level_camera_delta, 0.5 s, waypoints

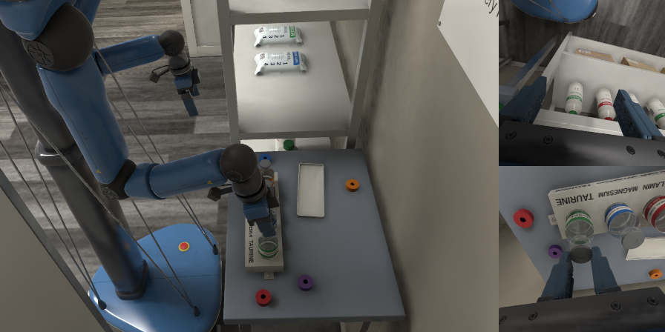R 10 822 580, 25 97 0, -3 0 100, 28. L -220 869 1108, 15 99 1, -4 0 100, 94. Base. Camera 962, -3 73 68, 100 4 0

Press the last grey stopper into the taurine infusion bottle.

R500513500500500500473 L500500500 B499500500
